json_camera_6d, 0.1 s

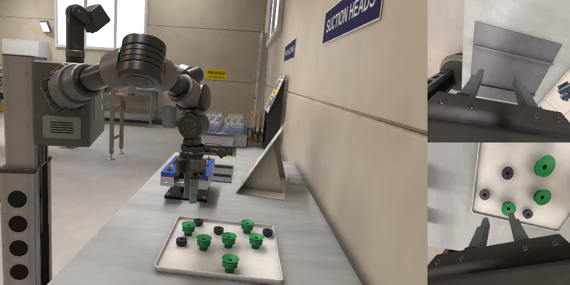R -69 157 1064, -7 98 16, 38 18 -91, 40. L -106 -44 1817, -7 98 18, 99 9 -7, 61. Base. Camera 450, 7 -98 -18
{"right": {"position": [-0.069, 0.157, 1.064], "rotation": [0.921, -0.002, 0.389, 0.383, 0.178, -0.907], "gripper": 0.040}, "left": {"position": [-0.106, -0.044, 1.817], "rotation": [0.088, -0.169, 0.982, 0.993, 0.086, -0.075], "gripper": 0.061}, "base": [0.000, 0.000, 0.000]}

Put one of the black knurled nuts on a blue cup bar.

{"right": {"position": [-0.054, 0.176, 1.093], "rotation": [0.686, -0.086, 0.722, 0.725, 0.166, -0.669], "gripper": 0.040}, "left": {"position": [-0.106, -0.044, 1.817], "rotation": [0.087, -0.169, 0.982, 0.994, 0.085, -0.074], "gripper": 0.061}, "base": [0.000, 0.000, 0.000]}
